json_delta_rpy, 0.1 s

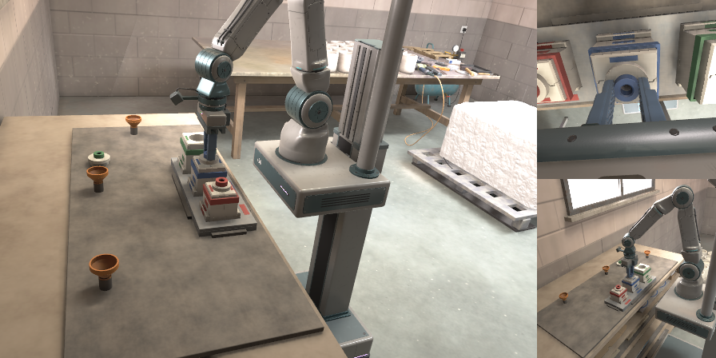R 392 112 138, 0 -1 -100, -4 -100 1, 26. Base. Camera 698 1131 614, -38 -81 -45, -92 38 10

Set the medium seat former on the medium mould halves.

{"arm": {"position": {"x": -0.2, "y": 0.0, "z": -1.2}, "grip": 0.16}}
